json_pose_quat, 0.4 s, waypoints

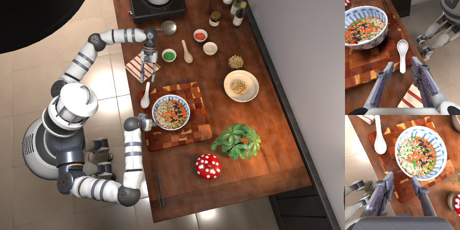R 430 -4 168, 32 29 -90, 88 -44 17, 44. L 467 265 130, -22 -60 -77, -94 35 0, 43. Camera 423 -422 1382, 10 33 -94, 98 -22 2
{"right": {"position": [0.430, -0.004, 0.168], "rotation": [0.038, -0.819, -0.529, -0.219], "gripper": 0.044}, "left": {"position": [0.467, 0.265, 0.130], "rotation": [0.280, 0.533, -0.774, 0.196], "gripper": 0.043}}

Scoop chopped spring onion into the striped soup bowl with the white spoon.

{"right": {"position": [0.417, -0.162, 0.177], "rotation": [-0.065, -0.835, -0.514, -0.185]}, "left": {"rotation": [0.281, 0.533, -0.774, 0.194]}}
